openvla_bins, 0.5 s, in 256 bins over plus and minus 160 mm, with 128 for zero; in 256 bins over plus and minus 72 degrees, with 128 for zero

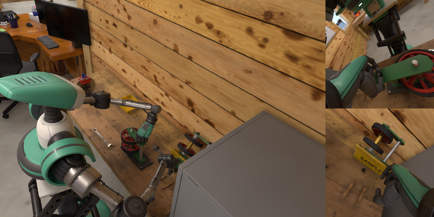R 67 354 1337, -10 78 61, 76 -33 55, 17, tips 17 25 107, 17 69 108, 6 44 74, -10 40 66, -21 39 60. L -126 197 1424, -8 78 62, 60 -46 65, 5, tips 18 -32 106, 19 -61 108, 6 -45 63, -10 -43 56, -22 -41 51. Base. Camera 1218, 7 -78 -62

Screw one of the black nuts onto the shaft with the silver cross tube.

128 128 128 128 128 128 46 128 128 128 128 128 128 128 128 128 128 128 128 128 128 128 127 127 129 123 182 171 22 128 132 129 128 120 131 128 128 128 128 128 128 128 128 128 128 128 128
